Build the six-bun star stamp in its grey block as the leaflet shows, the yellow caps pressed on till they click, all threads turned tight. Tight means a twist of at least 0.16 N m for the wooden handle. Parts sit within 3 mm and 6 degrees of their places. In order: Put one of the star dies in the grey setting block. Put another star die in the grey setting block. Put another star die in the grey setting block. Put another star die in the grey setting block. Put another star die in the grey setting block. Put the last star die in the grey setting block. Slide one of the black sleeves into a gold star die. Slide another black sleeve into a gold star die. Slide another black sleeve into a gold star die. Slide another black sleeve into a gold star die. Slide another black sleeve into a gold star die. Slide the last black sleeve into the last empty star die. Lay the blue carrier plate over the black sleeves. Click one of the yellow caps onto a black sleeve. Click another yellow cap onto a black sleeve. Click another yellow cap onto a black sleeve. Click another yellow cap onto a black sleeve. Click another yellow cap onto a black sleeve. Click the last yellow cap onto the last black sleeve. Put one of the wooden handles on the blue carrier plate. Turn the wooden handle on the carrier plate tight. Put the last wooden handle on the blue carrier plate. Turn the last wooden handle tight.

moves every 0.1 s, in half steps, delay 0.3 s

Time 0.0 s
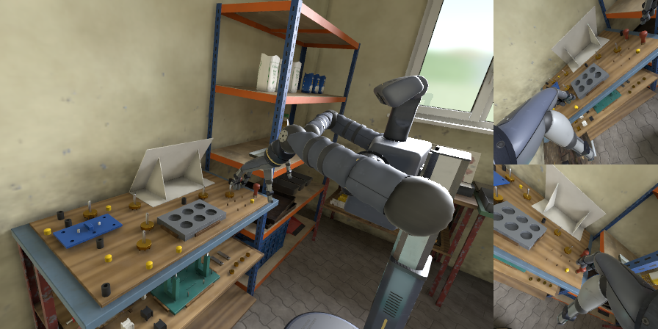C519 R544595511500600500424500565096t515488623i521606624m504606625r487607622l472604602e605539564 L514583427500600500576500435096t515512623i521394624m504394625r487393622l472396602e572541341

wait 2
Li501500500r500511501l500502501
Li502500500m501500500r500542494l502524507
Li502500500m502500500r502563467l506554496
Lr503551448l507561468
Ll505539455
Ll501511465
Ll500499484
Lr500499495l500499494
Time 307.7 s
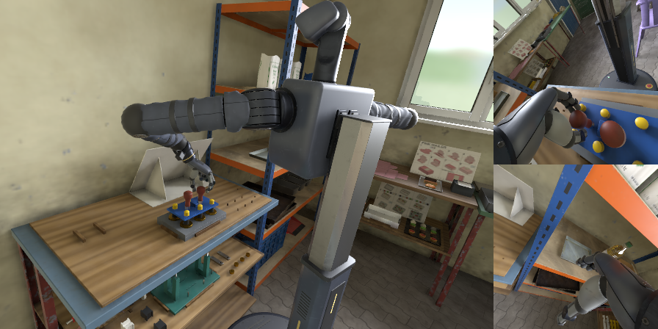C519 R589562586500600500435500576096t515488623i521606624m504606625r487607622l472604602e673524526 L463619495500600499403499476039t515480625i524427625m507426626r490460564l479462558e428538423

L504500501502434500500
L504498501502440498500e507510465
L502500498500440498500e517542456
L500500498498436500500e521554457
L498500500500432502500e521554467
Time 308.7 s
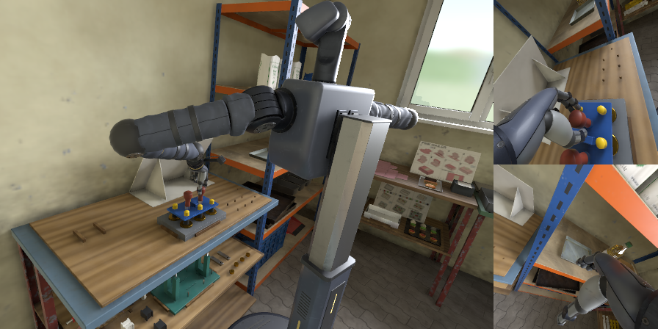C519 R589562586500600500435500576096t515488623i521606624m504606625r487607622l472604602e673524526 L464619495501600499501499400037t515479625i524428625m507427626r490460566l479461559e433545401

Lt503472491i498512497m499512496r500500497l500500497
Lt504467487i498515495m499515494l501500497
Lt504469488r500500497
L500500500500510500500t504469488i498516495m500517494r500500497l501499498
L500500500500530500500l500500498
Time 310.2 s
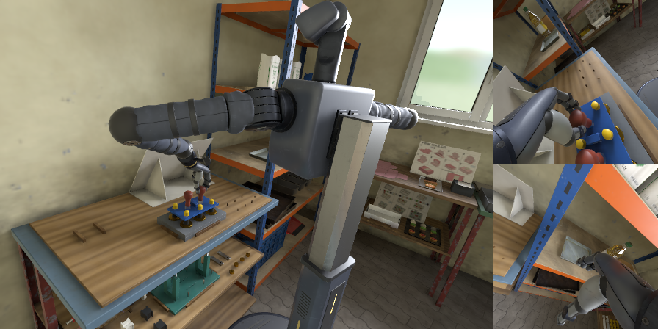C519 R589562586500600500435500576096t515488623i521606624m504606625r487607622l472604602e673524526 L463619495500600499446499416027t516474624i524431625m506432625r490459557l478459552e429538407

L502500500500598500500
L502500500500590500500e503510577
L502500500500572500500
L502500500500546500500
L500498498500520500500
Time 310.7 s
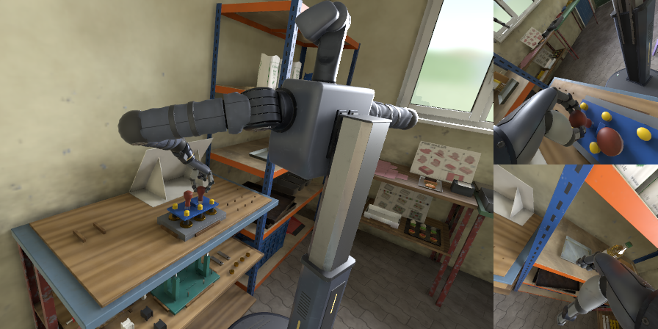C519 R589562586500600500435500576096t515488623i521606624m504606625r487607622l472604602e673524526 L463619495500600499402500479028t516474624i523432625m506432625r490458556l478458551e429542422

L500498498
Lt500475492r500499499
hold
hold
hold
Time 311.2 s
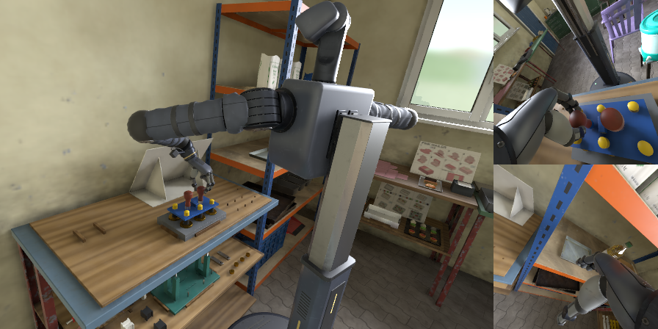C519 R589562586500600500435500576096t515488623i521606624m504606625r487607622l472604602e673524526 L463619495501600500401501515028t516474624i523432625m506432625r490458556l478458551e430543431

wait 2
L502498498500520500500
L502498498500540500500
L502498500500548500500e506496543
L502498500500546500500
L502498500500534500500
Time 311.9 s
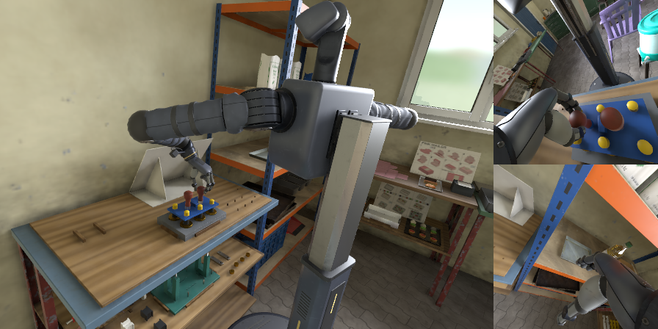C519 R589562586500600500435500576096t515488623i521606624m504606625r487607622l472604602e673524526 L463619495500600500402500521028t515475624i523432625m506432626r490457556l478458551e430543432

L500500498500488500500
hold
L500498498
hold
hold
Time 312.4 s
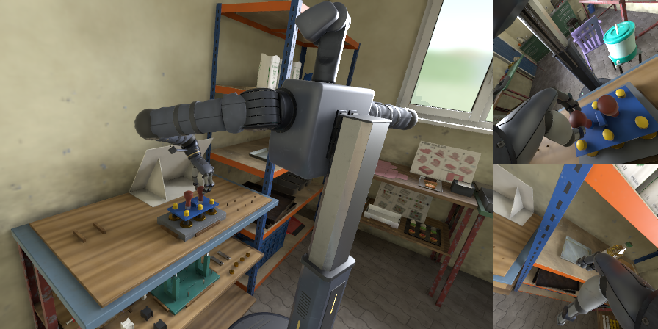C519 R589562586500600500435500576096t515488623i521606624m504606625r487607622l472604602e673524526 L463619495500600500413500549028t515475624i523432625m506432626r490457556l478458551e431543438

L502498500500514500500t503476493i499511497m501511496
L502498500500530500500t503477493
L500498500500536500500
L500498498500536500500
L500500498500536500500e506492529
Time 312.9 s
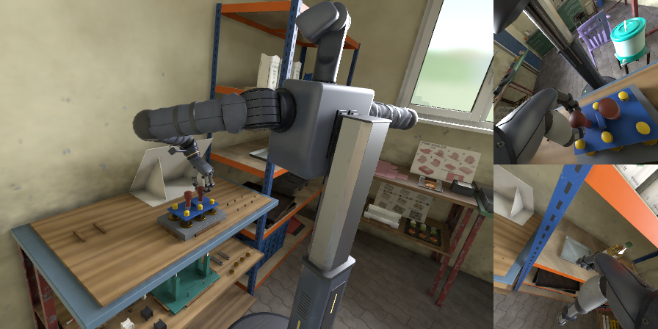C519 R589562586500600500435500576096t515488623i521606624m504606625r487607622l472604602e673524526 L463619495500600500409500542028t513475624i523432625m506432626r490457556l478458551e431543438

L500500498500536500500
L500498498500536500500
L502498500500536500500
L502498500500536500500
L502498498500538500500t500475492
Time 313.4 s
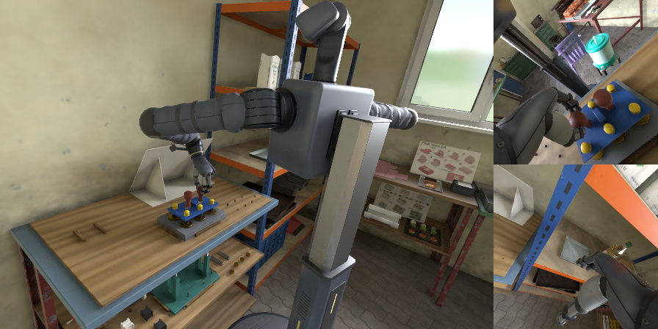C519 R589562586500600500435500576096t515488623i521606624m504606625r487607622l472604602e673524526 L463619495500600500430500572028t515475624i524432625m507432626r490457556l478458551e432542445

L500498498500538500500
L500498498500536502500
L500498498500536502500t497474491i498512496
L500498498500538500500e505488521
L498498500500538500500t495474491i498513496
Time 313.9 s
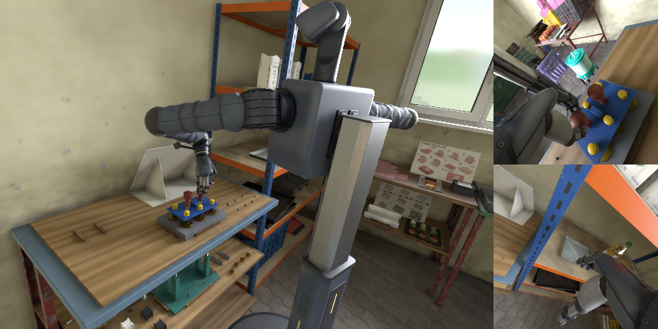C519 R589562586500600500435500576096t515488623i521606624m504606625r487607622l472604602e673524526 L463619495501600500459500591028t519475625i524432625m507433625r490457556l478458551e434542451

L498500500500534500500t494473491i499514496
L500498498500522500500t494472490i499515496m500511496
Lt496479494i499511497m500508497
Lt498493498i499504499m500503499
Lt500501500i499499500m500499500
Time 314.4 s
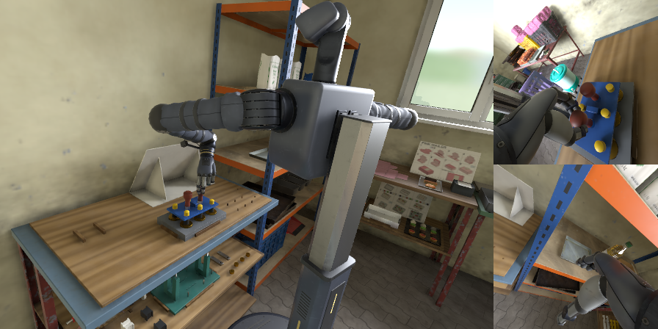C519 R589562586500600500435500576096t515488623i521606624m504606625r487607622l472604602e673524526 L463619495500600500490500600027t520475624i523431625m506433625r490457556l478458551e436540456

Lt500502500i500497500m500498500
L500500500t500502500i500496500m500497500
L500500500t500503500i500495500m500496500
Lt497506500i500496500m500494500r500502504l501502502
Lt496504500r500501503l500501503
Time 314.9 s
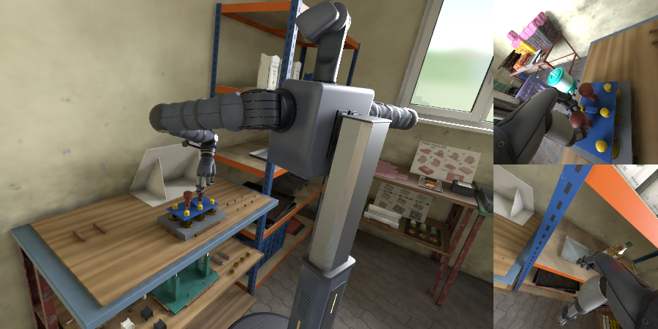C519 R589562586500600500435500576096t515488623i521606624m504606625r487607622l472604602e673524526 L463619495500600500494500600032t521478625i523429625m506431626r490457556l478458551e436540456

Lt496502500i501499500r500502507l501502506
Lt497498500i501501500m500501500r500501504
Ll500500502
Lr500500502l500500502
L500500500500498500500r500500502
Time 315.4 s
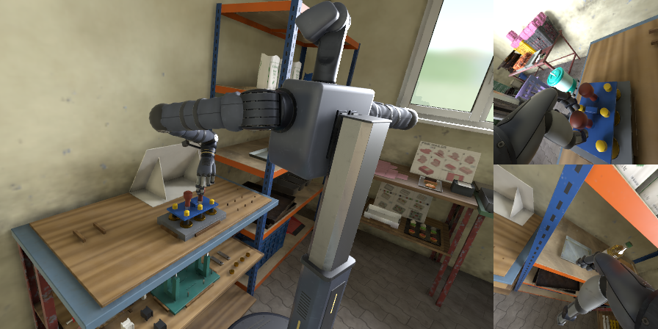C519 R589562586500600500435500576096t515488623i521606624m504606625r487607622l472604602e673524526 L463619495500600500494500600042t517482625i523425625m506425626r490459561l479460555e436540456

L500500500500494500500r500500502
L500500500500478500500r500500502l500500501
L500500500500458500500r500500502l500500501
L500500498500434500500
L500500498500414500500e484508455
L498500498500406498500
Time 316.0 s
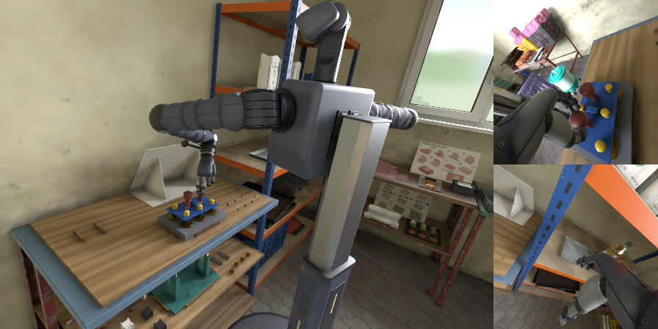C519 R589562586500600500435500576096t515488623i521606624m504606625r487607622l472604602e673524526 L463619495500600500486500599039t516480625i524426625m506426626r490460565l478461558e436541455

L498500500500408498500t500495500i500504500m500505500
L498500500500424500500i500510500e486502445
L500498500500444500500t499495500i500507500m500506500
L502498500500470498500t499500500i500505500m500506500
L502500500t501493498i499502499m500503498
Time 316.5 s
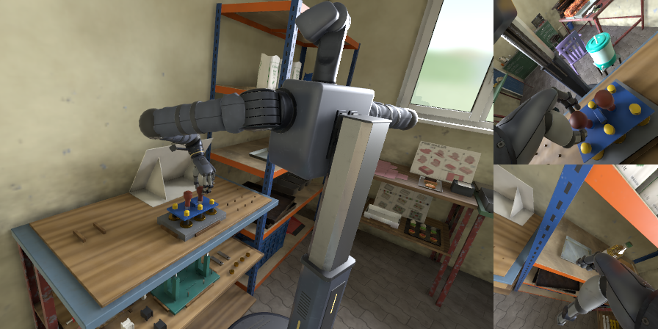C519 R589562586500600500435500576096t515488623i521606624m504606625r487607622l472604602e673524526 L463619495500600500422500562037t516479625i524427625m506427626r490460566l478461559e432543443

Lt503479495i498508498m500508497r500500497l501500498
L500500500500502500500t504474492i498509497m500509496
Li499510497r500500497l501499497
L500500498500502500500i499512497m499511496r500500497
Lt503477493l501500498
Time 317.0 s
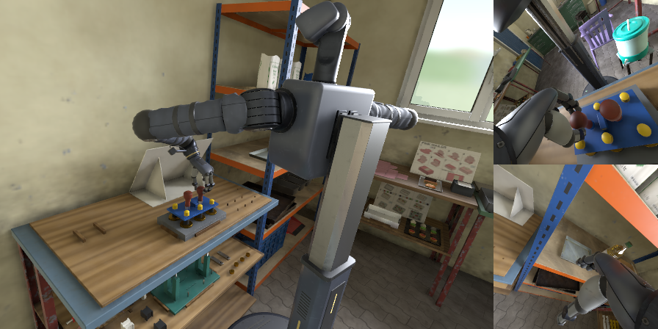C519 R589562586500600500435500576096t515488623i521606624m504606625r487607622l472604602e673524526 L463619495501600500408501540029t514477624i524433625m506432625r490460565l478461559e431543437

Lr500500497l500500498
hold
Li498511497r500499497l500500498
L500500500500504500500t503478494m500510497l500499498
L500500500502520500500
L500500500502536500500t503479494m500509497r500499498l500499498
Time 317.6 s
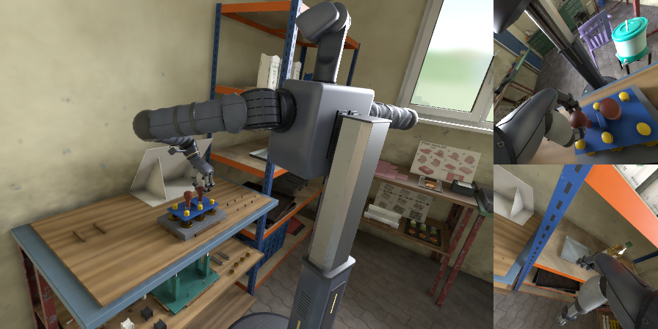C519 R589562586500600500435500576096t515488623i521606624m504606625r487607622l472604602e673524526 L463619495501600500409501541028t515475624i524433625m506432625r490460560l479460554e431543437

L500500500500544502500t501477494
L500500500500546502500t499475492i498513496m500510496e507492533
L498500498500546500500t497472491i498515496m500510496r499499499
L498500498500544500500t495472491
L500500498500532500500t493473491m501510496
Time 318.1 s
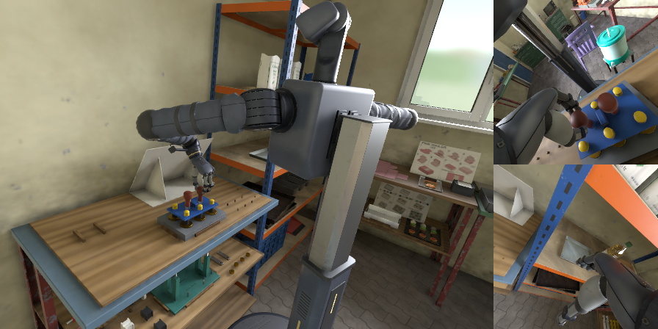C519 R589562586500600500435500576096t515488623i521606624m504606625r487607622l472604602e673524526 L463619495501600500418501557028t519476624i524432625m505434625r490459557l478459552e432544442

L500500498500496500500t491474491i499516495r500499499
Lt489474491
hold
Lt489473491i499515496
L500500500
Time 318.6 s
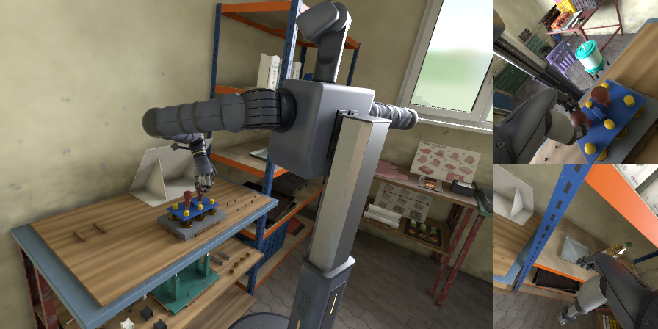C519 R589562586500600500435500576096t515488623i521606624m504606625r487607622l472604602e673524526 L463619495501600500438500578026t523474624i523432626m505434625r490457556l478459551e433543447

L500500500500504500500t487475491i498513496m501510496
L500500500500516500500t487477492m501509497
L500500500500530500500t486478492i498512496m501508497
L502500500500526500500i499510497
L504500503500514500500t491482494i499507498
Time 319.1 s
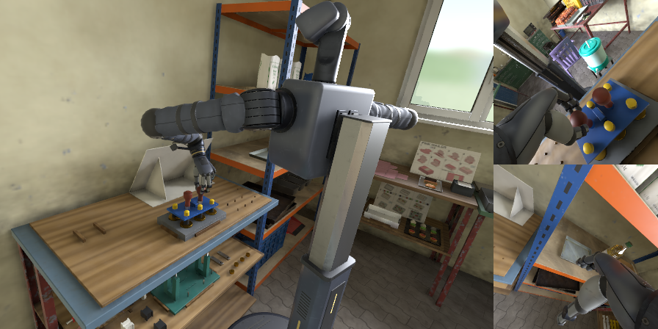C519 R589562586500600500435500576096t515488623i521606624m504606625r487607622l472604602e673524526 L463619495501600500436500577026t522474625i524433626m505434625r490457556l478459551e433543446

Lt497493499i500501500m500505499
L508500503t502501500i500498500m500501500
Lt501503500i500497500m500499500
Lt500503500i500495501m500498500
Lt499504500i500495501m499496500
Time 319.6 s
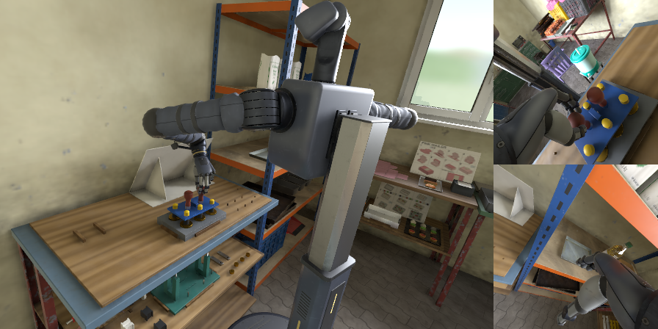C519 R589562586500600500435500576096t515488623i521606624m504606625r487607622l472604602e673524526 L462619495500600500448500585025t518474624i524436624m506431626r490457556l478459551e434543449

Lt497507500i500492501m500494500r500501504l500500502
Lt497505500i500494500l500501503
Lt497503500r500502507l501502506
L500496500t498500500
L500480500500498500500r500499503l500500503
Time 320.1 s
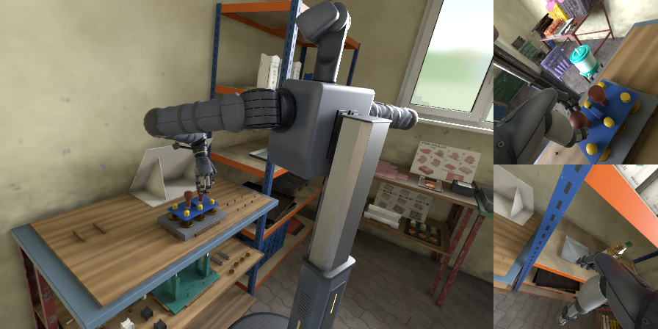C519 R589562586500600500435500576096t515488623i521606624m504606625r487607622l472604602e673524526 L463619495501600500449500586037t519480625i524428626m505427626r490457556l478459551e434543449

L500464498t499504500i500496500m501496500r500500502l500500502
L500452488500496500500t499508500i500491500m501492500r500500502l500500502e486472482
L502444472500492500500r500501503e481466465
L505438450500488500500r500501501
L506436432500486500500r500501501
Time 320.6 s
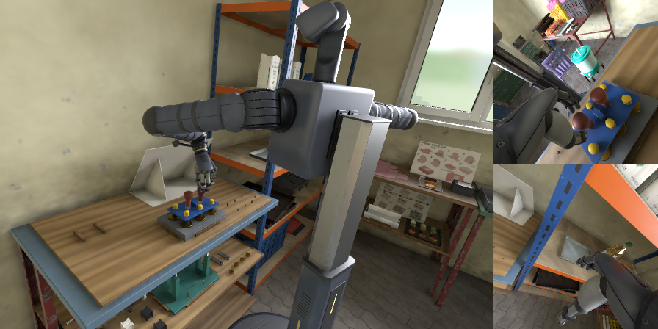C519 R589562586500600500435500576096t515488623i521606624m504606625r487607622l472604602e673524526 L463615495501600500448500585045t516483625i524424625m506423626r490458563l478460558e433541448

L509436426
L512438431498500500500
L515446442498508500500
L515456454498514500500
L513470469498512500500
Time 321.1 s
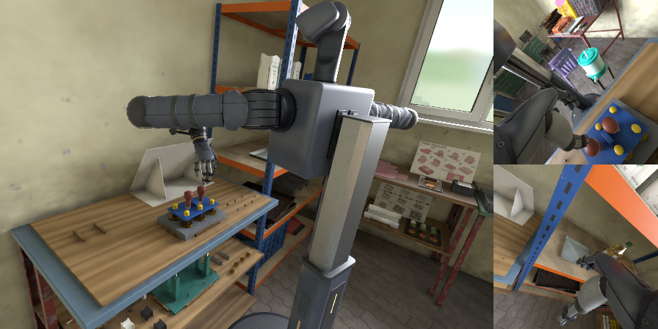C519 R589562586500600500435500576096t515488623i521606624m504606625r487607622l472604602e673524526 L465598481500600501440499580059t515490625i524416625m507416626r490460566l478460559e428533432

L507482479498508500500
L504492488
hold
hold
hold
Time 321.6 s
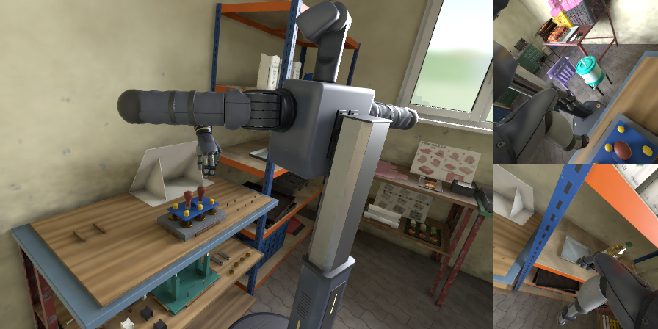C519 R589562586500600500435500576096t515488623i521606624m504606625r487607622l472604602e673524526 L468587470500600500448500585060t515490625i524416625m507416626r490460566l478460559e427528424

hold
hold
hold
hold
hold
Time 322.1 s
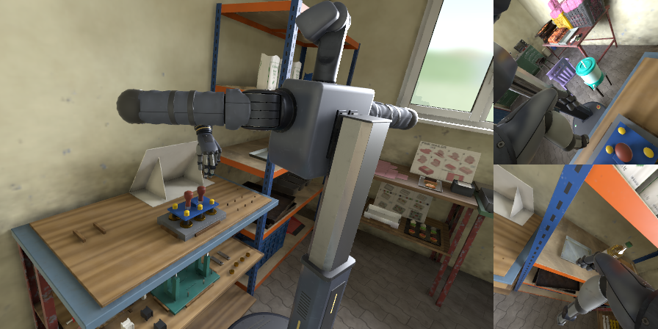C519 R589562586500600500435500576096t515488623i521606624m504606625r487607622l472604602e673524526 L469587470500600500448500586060t515490625i524416625m507416626r490460566l478460559e427528424

hold
hold
hold
hold
hold
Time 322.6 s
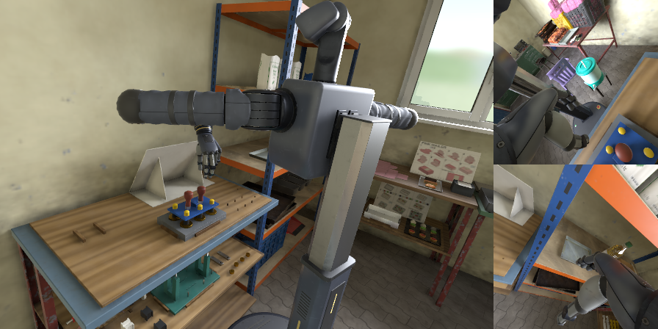C519 R589562586500600500435500576096t515488623i521606624m504606625r487607622l472604602e673524526 L468587469500600500448500585060t515490625i524416625m507416626r490460566l478460559e427528424

done
